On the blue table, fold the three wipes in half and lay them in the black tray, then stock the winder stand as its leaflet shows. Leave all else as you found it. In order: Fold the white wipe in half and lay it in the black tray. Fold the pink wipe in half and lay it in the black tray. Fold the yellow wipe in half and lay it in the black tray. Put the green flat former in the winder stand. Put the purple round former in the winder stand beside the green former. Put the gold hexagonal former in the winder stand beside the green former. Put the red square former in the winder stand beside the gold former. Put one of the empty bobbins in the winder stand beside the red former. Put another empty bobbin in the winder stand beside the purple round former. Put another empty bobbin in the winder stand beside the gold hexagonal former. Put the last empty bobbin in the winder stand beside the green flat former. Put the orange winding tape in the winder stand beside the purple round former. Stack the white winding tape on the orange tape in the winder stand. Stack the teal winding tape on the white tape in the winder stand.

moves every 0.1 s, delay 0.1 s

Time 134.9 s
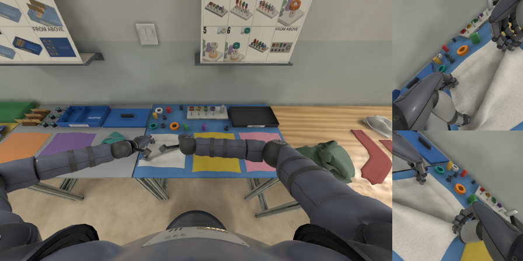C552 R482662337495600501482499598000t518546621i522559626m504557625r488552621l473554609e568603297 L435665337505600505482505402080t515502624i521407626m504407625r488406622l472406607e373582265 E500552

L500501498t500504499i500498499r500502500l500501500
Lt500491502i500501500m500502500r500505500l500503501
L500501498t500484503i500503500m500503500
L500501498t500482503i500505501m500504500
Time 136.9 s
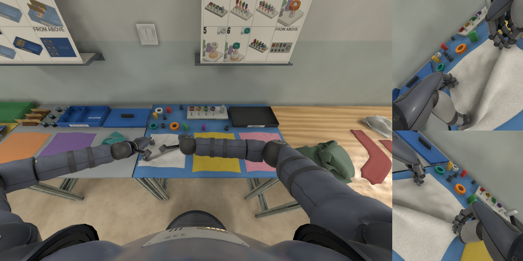C552 R482662337495600501482498598000t518546621i522559626m504557625r488552621l473554609e568603298 L435665335503600502482502402078t514500624i521407625m504407625r488406622l473406607e373581265 E500552

L500502501500499500500
hold
L500503501
hold
hold
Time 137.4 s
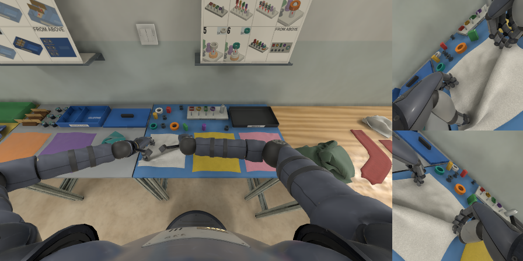C552 R482662337495600501482498598000t518546621i522559626m504557625r488552621l473554609e568603298 L435665335502600501483501401078t514500624i521407625m504407625r488406622l473406607e373582266 E500552

Lt502495500i500505500m500504500r500503500l500503501
Lt501488500i500513500m500512500r500512500l500511502
Li500513500r500512500
L500503500t501499500i500511500m500512500r500512500
Lm500510500r500505500l500504500
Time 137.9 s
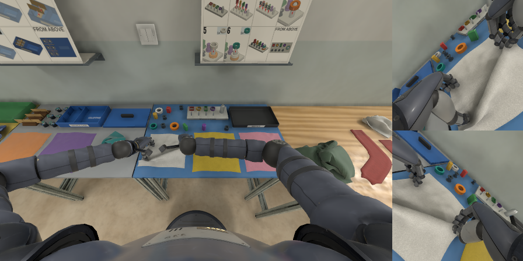C552 R482662337495600501482498598000t518546621i522559626m504557625r488552621l473554609e568603298 L435665335502600501483502401067t515497624i521418625m504413625r488416622l473415609e373582266 E500552

Lt501488500i500504500m500502500r500504500l500504500
Lt502474499i500509499m500504500
Lt503462495i500515497m500507499r500502500l500502500
Lt503464494i500514497m500510498r500503500l500503500
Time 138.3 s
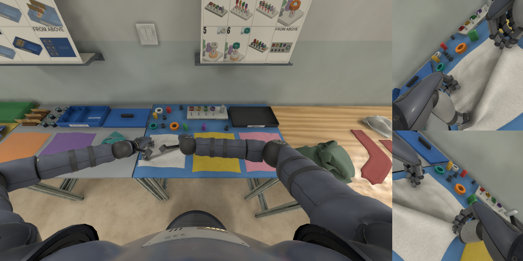C552 R482662337495600501482498598000t518546621i522559626m504557625r488552621l473554609e568603298 L435665335502600501483502401059t514494624i521425625m504416625r488422622l473420609e373582266 E500552

Lt503470493i500512497m500512498r500508500l500508500
Lt500492498i500507499m500511499r500512500l500511500
Lt499505502i500502501r500511500l500511500
L499503498t499510504i500499502m500506501r500508500l500508500
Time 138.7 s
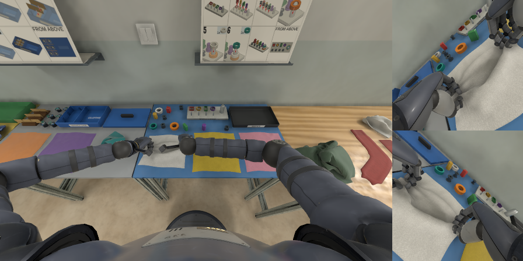C553 R482662337495600500482499598000t518546621i522559626m504557625r488552621l473554609e568603297 L435666335502600502483502401010t517458618i521441622m504426624r488429622l473427609e373582265 E500552

Lt499510504i500498502m500505501r500505500l500506500
L499504498t499508503m500504501r500504500
Lr500503500l500503500
Lt499505501i500499501r500503500l500502500
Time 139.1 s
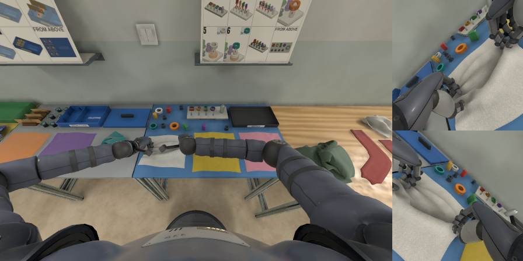C552 R482662337495600501482498598000t518546621i522559626m504557625r488552621l473554609e568603298 L435666336503600502483503402018t516468623i521441624m504430625r488438622l472436609e373582266 E500552

Ll500502500
Lt499505501i500498501r500502500
L499504498t499505501
Li500498501
Lt500505501
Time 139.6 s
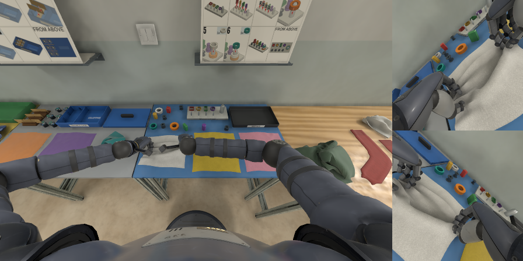C552 R482662337495600501482498598000t518546621i522559626m504557625r488552621l473554609e568603298 L435665336503600502483503402020t515470623i521441625m504431625r488441622l472439609e373582266 E500552

hold
Lm500503500
Lt500503501i500499501
Lt500495499i500503499m500506499
Lt501484495i500508497m500509498l500501500
Lt503474490i499514494m500512497r500501500
Lt503477491l500502500
Lt502483493m500508498r500502500l500502500
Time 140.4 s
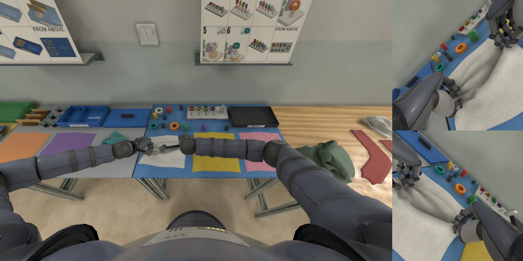C552 R482662337495600501482498598000t518546621i522559626m504557625r488552621l473554609e568603298 L435666336503600502483502402005t516461621i521446623m504436624r488441622l472440609e373582266 E500552

Li500511496m500507499r500502500l500502500
Lt503482493i500512496m500507499r500503500l500502500
Lt503482492i500513495m501508498r500503500l500502500
L499503498499500500500t503481492i500515495m501509498r500503500l500503500
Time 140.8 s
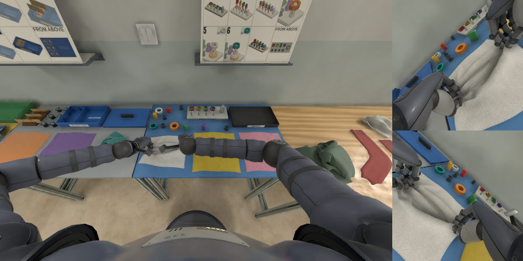C552 R482662337495600501482498598000t518546621i522559626m504557625r488552621l473554609e568603298 L435666336503600502483502402002t516459621i520446624m504439624r488444622l472442609e373582266 E500552

Lr500503500l500503500
Lt502480491
L500504498t502479490i497516493m500509497r500502500l500502500
Lr500502500l500502500
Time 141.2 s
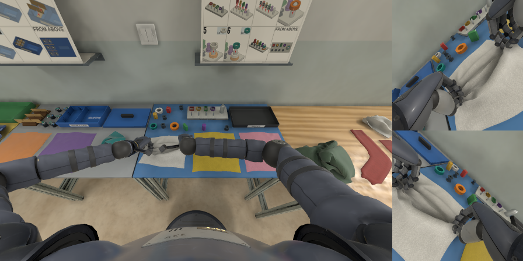C552 R482662337495600501482498598000t518546621i522559626m504557625r488552621l473554609e568603298 L435665336503600502483502402000t517459621i523447625m505441624r488448622l472446609e373582265 E500552

hold
Lt503479490i499517493m500509497
hold
R500497500 L499501498t503478490r500501500l500501500
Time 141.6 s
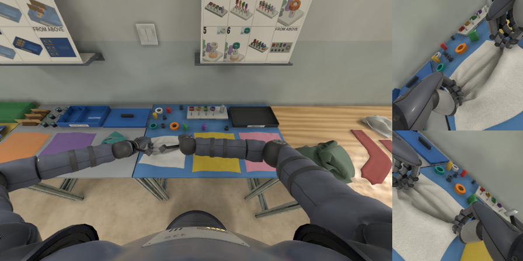C552 R482662337495600501482498598000t518546621i522559626m504557625r488552621l473554609e568603298 L435666336503600502483502402000t516458621i525448625m504442624r488449622l472447609e373582266 E500552

R500494500 L499497498i493514494m501508497r500502500l500502500
R500490500 L499492499t502480491m501508497
R500487500 L499487500i492514494m501508497
R501485500 L500484500t503480491i494516493r500501500l501501500
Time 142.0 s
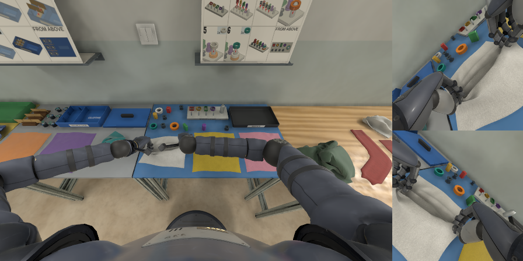C552 R482658337495600501482499598000t518546621i522559626m504557625r488552621l473554609e569602298 L435663335503600501483502401000t515455621i525448625m504444625r488451622l472449609e373581265 E500552

R501485500 L500484500499500499500i496518492m500509496r500501500l501501500
R501486500e501491506 L500485501i500520492r500502500l500502500
R500486500 L500485501t507479490
R500485501 L499485500m502511495l500501500
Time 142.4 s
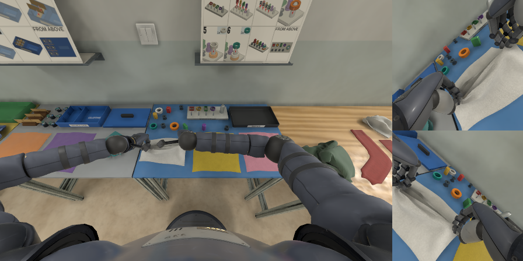C552 R482652337495600501482498598000t518546621i522559626m504557625r488552621l473554609e569599300 L435656335504600500483501401000t511456621i518447626m503443626r487452622l472451609e371577264 E500552

R500485500499500500500 L499485500i501520491
R501486500 L500485500
R501486500 L500485500i500520491
R500485500 L500485500499500500500
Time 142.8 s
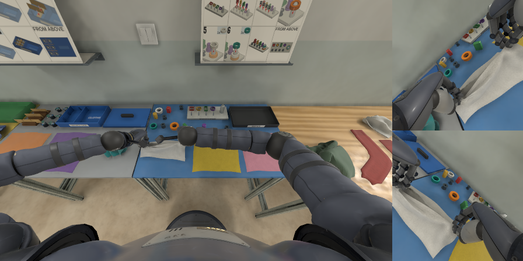C552 R482645337495600500482499598000t518546621i522559626m504557625r488552621l473554609e570597301 L435649335504600500483501401000t512456621i520448626m504443626r487453622l472451609e370575263 E500552

R500485500 L500485500499500499500
R500486500 L500485500
R500486499 L500485500
R501485500 L500485501
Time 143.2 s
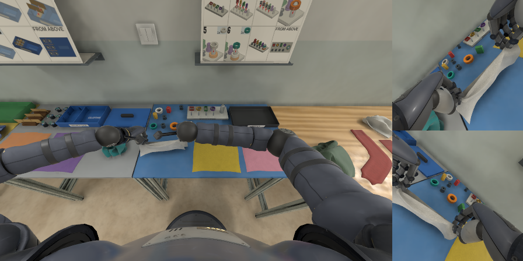C552 R482639337495600500482499598000t518546621i522559626m504557625r488552621l473554609e570595303 L435643335504600500483500401000t512456621i522449626m504443626r487453622l472451609e369572262 E500552

R501485500499500500500 L500485500
R501486500e500490505 L500485500499500500500
R500486500 L500485500
R500487500 L500486500
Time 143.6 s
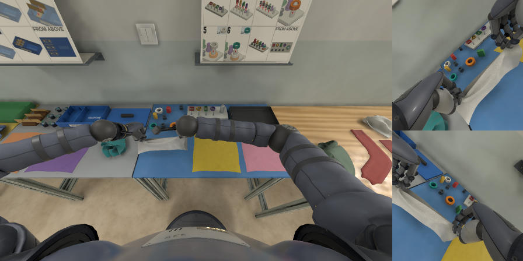C552 R482632337495600499482500598000t518546621i522559626m504557625r488552621l473554609e570591304 L435636335505600499483500401000t512456621i522449626m504443626r487453622l472451609e368569261 E500552

R500488500 L500488500e498493499
R500490500 L500491500e499494500
R500493499 L500493500500500499500e499495499
L500496500e499499498
